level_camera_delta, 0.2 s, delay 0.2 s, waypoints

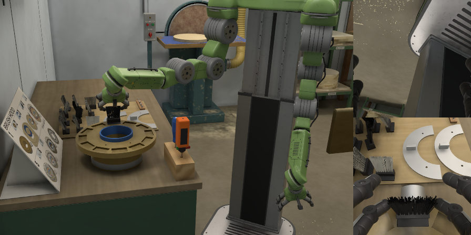R -262 554 1520, -18 67 72, 97 0 24, 75, tips 18 -46 147, 18 46 147, -18 37 146, -18 -37 146. L 568 1021 1494, 23 85 48, -97 23 6, 126, tips 18 74 147, 18 -74 147, -18 -74 147, -18 74 147. Base. Camera 1577, 1 37 93, 100 -2 0

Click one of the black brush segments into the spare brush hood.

R500501499501500500504t500498500i500502500m500503501r500497500 L500500500 B500500500
